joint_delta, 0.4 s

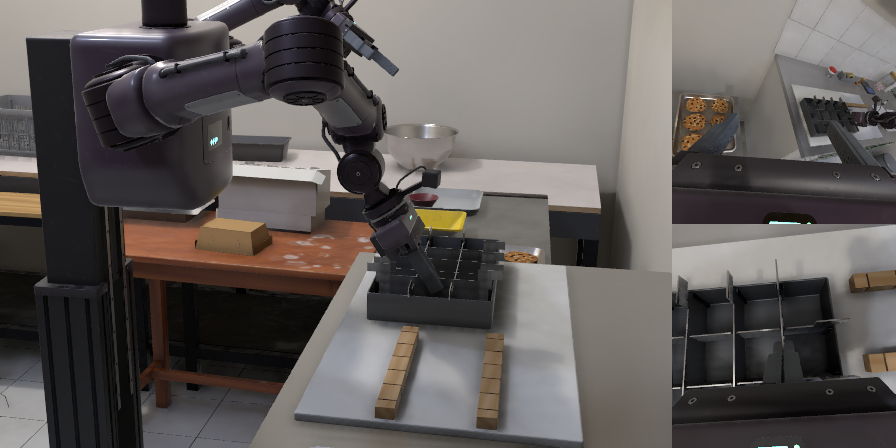R joints 109 24 -117 118 -68 -27 4, 492 -79 56, 55 -2 -83, -4 -100 0, 1. L joints 91 131 -63 113 -61 50 -86, 339 482 323, 73 -47 -50, -31 -87 38, 110. Torso joints 748. Base. Camera 562 -1433 554, -15 95 -29, 99 16 0

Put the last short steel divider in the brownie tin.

R487498492494510486496499 B500500500
